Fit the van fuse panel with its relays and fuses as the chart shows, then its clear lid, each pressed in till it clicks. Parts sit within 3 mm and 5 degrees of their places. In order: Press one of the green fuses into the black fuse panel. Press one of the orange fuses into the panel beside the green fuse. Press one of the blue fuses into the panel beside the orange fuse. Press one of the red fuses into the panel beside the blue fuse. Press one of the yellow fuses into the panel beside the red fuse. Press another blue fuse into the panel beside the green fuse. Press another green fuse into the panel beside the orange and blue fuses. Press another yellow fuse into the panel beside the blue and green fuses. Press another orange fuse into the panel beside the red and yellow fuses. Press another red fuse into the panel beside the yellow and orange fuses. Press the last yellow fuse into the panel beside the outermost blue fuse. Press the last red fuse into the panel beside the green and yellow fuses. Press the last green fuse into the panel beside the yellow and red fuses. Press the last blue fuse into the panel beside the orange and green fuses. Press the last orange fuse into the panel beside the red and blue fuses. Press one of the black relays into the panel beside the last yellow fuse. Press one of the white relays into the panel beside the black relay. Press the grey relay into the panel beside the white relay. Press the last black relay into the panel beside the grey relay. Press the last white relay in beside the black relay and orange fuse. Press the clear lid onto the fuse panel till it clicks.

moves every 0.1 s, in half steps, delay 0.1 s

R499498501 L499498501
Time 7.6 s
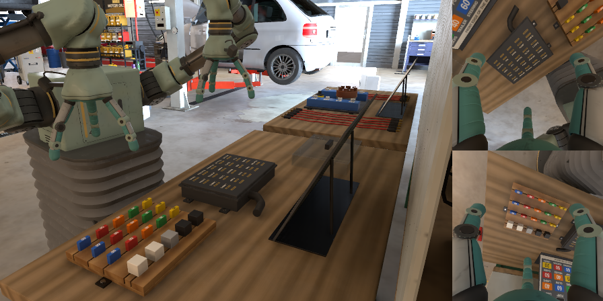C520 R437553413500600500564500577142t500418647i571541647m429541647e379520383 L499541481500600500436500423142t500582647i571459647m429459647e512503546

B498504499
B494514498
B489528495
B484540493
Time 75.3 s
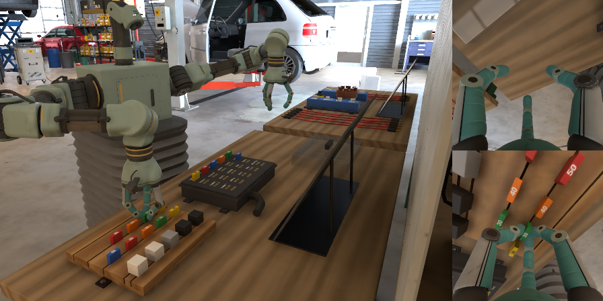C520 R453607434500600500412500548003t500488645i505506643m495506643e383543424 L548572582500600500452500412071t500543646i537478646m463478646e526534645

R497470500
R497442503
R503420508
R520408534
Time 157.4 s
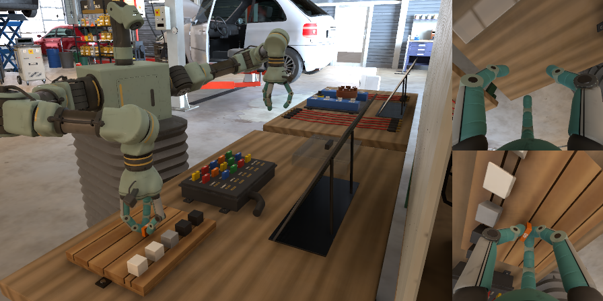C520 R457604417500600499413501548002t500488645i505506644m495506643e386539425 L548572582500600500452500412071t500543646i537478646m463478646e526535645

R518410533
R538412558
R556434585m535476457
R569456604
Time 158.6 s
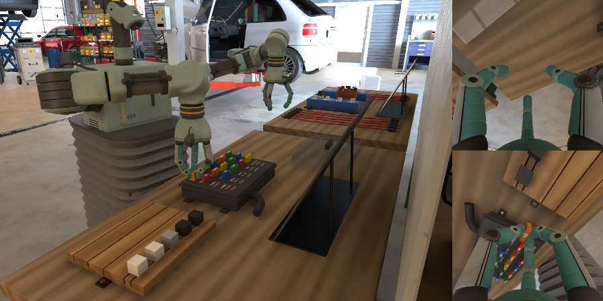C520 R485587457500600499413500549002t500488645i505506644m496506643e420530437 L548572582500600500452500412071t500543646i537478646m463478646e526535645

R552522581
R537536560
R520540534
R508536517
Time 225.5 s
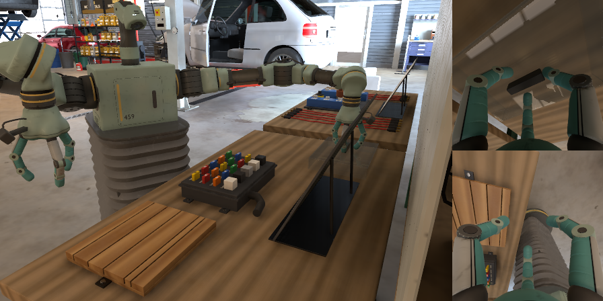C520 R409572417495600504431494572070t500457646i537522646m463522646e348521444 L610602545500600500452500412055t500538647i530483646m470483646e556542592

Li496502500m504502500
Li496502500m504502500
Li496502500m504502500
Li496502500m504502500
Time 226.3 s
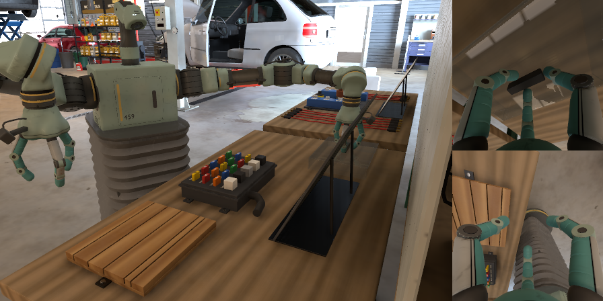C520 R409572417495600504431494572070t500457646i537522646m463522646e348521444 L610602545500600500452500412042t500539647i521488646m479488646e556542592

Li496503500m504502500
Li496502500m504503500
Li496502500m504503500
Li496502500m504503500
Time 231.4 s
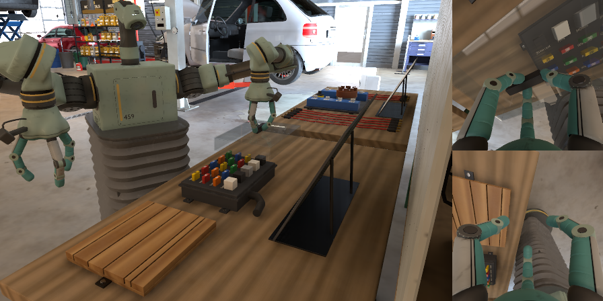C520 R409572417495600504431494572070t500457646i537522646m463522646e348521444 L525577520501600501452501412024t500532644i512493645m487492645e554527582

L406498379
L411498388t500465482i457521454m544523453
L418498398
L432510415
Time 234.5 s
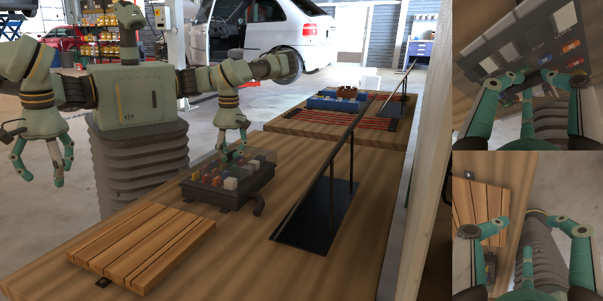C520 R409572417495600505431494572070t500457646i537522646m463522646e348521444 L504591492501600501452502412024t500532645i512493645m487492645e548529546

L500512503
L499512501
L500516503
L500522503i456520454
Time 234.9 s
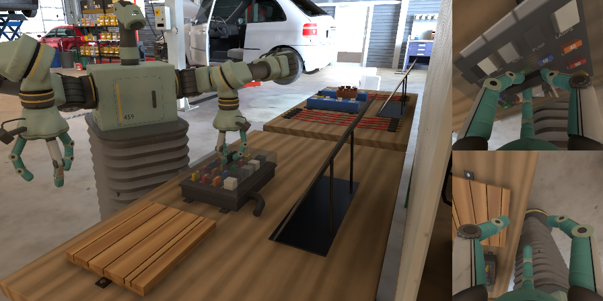C520 R409572417496600504431494572070t500457646i537522646m463522646e348521444 L504591492502600501452502412025t500532645i512493645m487492645e548530546

L500526503i457519455
L500528503t500464480i459524456m541525456
hold
hold
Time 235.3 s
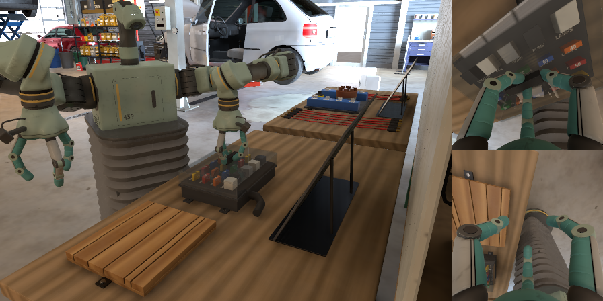C520 R409572417496600504431494572070t500457646i537522646m463522646e348521444 L504592492502600501452501412024t500531644i512493645m487492645e548530546

hold
L500512503503500500500t500466482i460523459m540524459
L500500503t500474489i468519473m533519473
L500498503t500491497i487507493m513507493
Lt500501500i500499500m500499500
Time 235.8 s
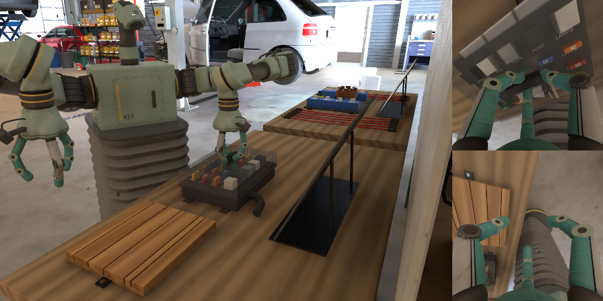C520 R409572417496600505431494572070t500457646i537522646m463522646e348521444 L504592492502600501452502412024t500531644i512493645m487493645e548530546

Lt500502500i501499500m499499500
L499500504t500503500i502499500m498499500
Lt500503500i503499500m498499500
Lt500514501i519489500m481489500
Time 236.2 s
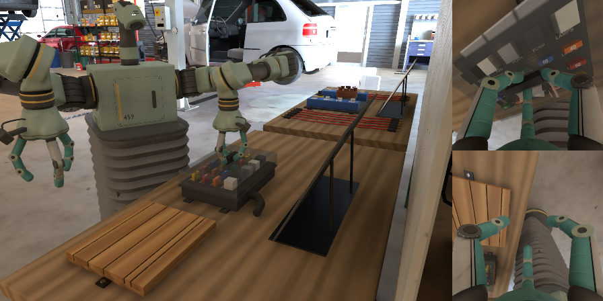C520 R409572417495600505431494572070t500457646i537522646m463522646e348521444 L504592492502600502452502412031t500535644i515492646m484491646e548530546

Lt500516502i526484500m478487501
Lt500510501i519488500
Lt500501501i509495500m491495500
L500496503t500502501i505497501m493496500
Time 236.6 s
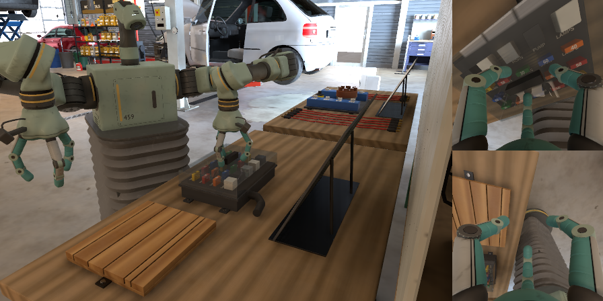C520 R409572417496600505431494572070t500457646i537522646m463522646e348521444 L504592492502600502452502412073t500549646i537478646m464479647e548530546

L500484503t500507501i509495501m490495500
L500468503t500505500
L500440503
L501418510
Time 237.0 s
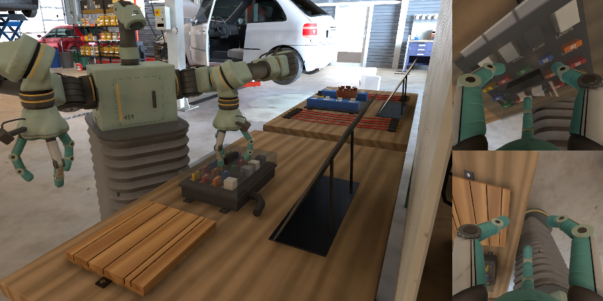C520 R409572417495600505431494572070t500457646i537522646m463522646e348521444 L504590492502600502452502412089t500554647i545474647m455474647e547528546

L510402538m499499500
L521402572
L532422609
L540444632
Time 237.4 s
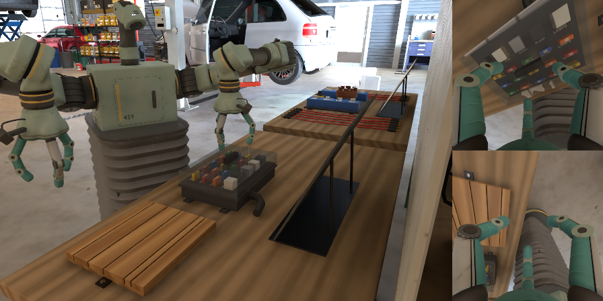C520 R409572417496600505431494572070t500457646i537522646m463522646e348521444 L506576498502600501452502412091t500553646i546473647m454474647e548520556

L545464647
L545474650
L545480644
L540484635
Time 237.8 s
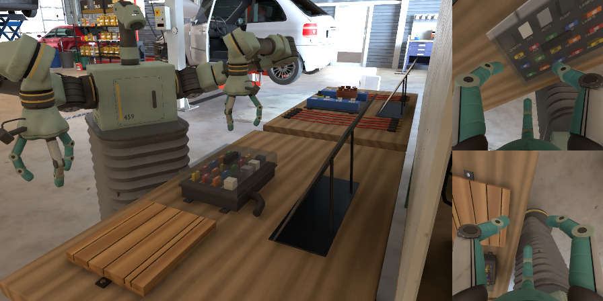C520 R409572417496600505431494572070t500457646i537522646m463522646e348521444 L514570520502600501452502412091t500553646i546473647m454473647e553521579

L533486616
L528488599
L520490574
L513492552
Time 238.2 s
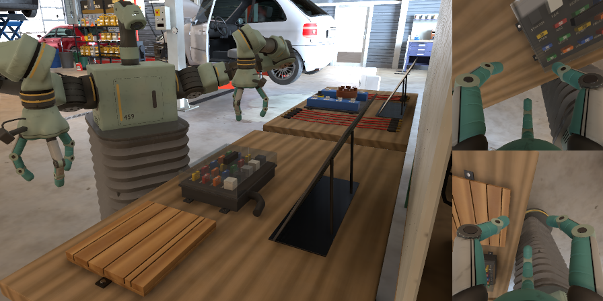C520 R409572417495600505431494572070t500457646i537522646m463522646e348521444 L519568537501600501452502412091t500553646i546473647m454473647e553526597

L507496533
hold
hold
hold
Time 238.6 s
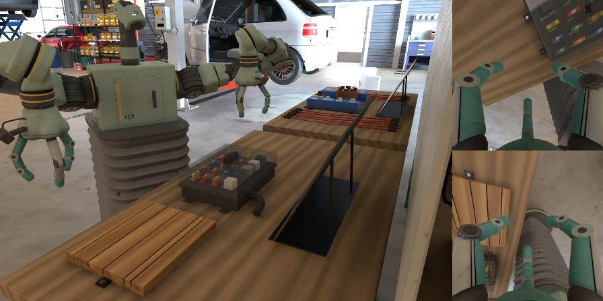C520 R409572417495600505431494572070t500457646i537522646m463522646e348521444 L521567542501600502452502412091t500553646i546473647m454473647e553527601

L499496501
hold
hold
hold
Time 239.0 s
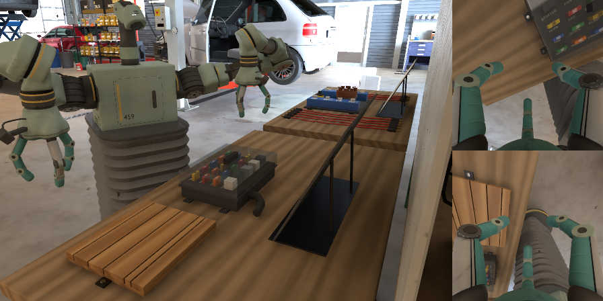C520 R409572417495600505431494572070t500457646i537522646m463522646e348521444 L521567542501600502452502412091t500553646i546473647m454473647e553527601

hold
hold
hold
hold
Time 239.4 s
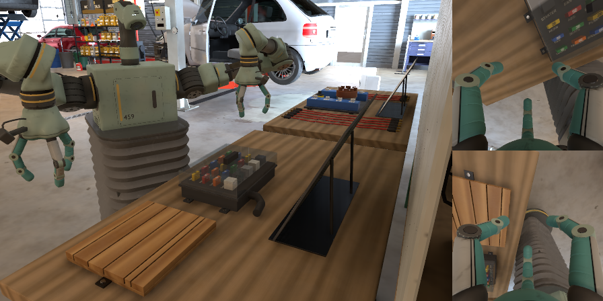C520 R409572417495600505431494572070t500457646i537522646m463522646e348521444 L521567542502600502452502412091t500553646i546473647m454473647e552527601

done
